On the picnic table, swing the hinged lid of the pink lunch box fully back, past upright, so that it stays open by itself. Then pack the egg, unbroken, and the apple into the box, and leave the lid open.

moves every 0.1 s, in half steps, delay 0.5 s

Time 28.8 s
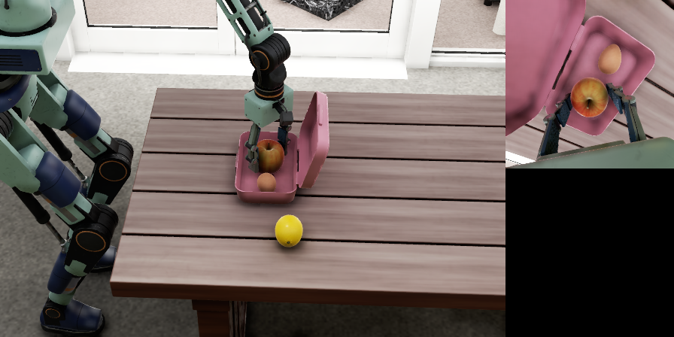C542 R511776567500600500424500435082e459645603

R497424500
R493418501500500500526
R481418502
R467426503501500502528
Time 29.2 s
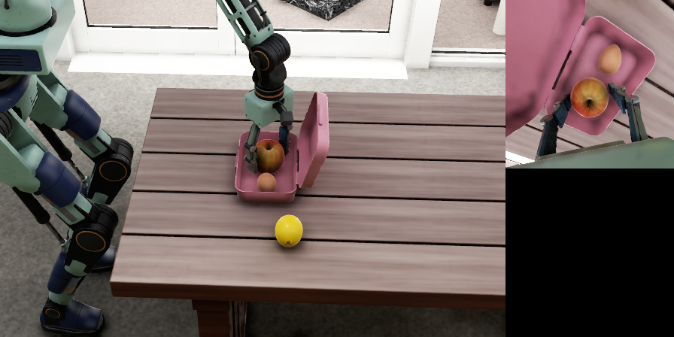C542 R511774567500600500424500435084e458644603

R454436503
R447446503501500502521
R452458504
R464470503
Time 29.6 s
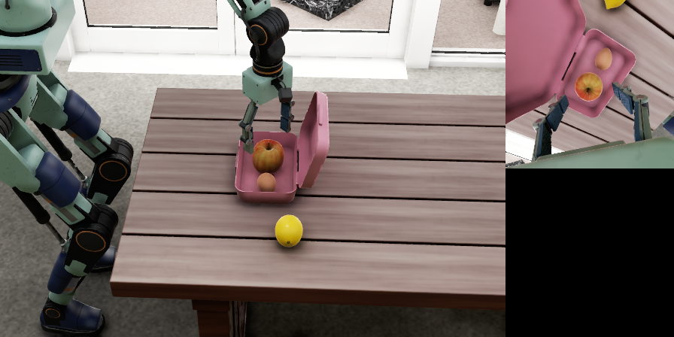C542 R510759567501600500424500435106e454634604

R483486501
R496496501
hold
R500502500
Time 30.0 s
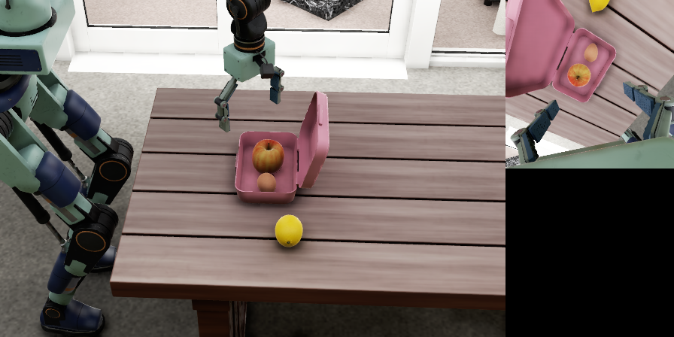C542 R499744568501600500424501435138e444617607

hold
hold
hold
hold
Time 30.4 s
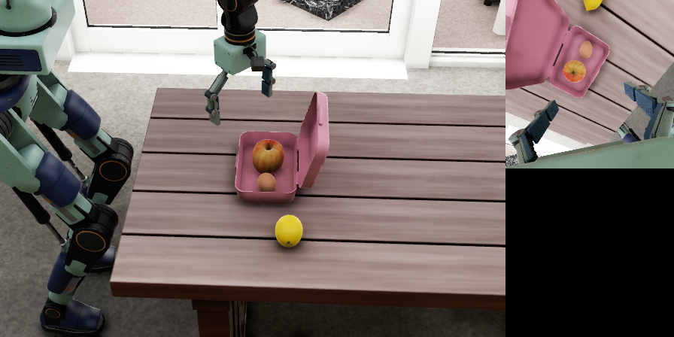C542 R496742568500600500424500435138e442615607

hold
hold
hold
hold
